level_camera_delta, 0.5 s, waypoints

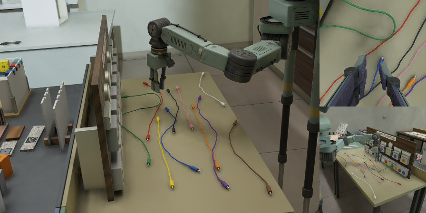R -46 611 1573, -8 99 9, 79 1 62, 22. Base. Camera 723, -3 41 91, 100 7 0

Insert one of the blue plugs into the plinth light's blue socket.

R534544484499535498512 B500500500
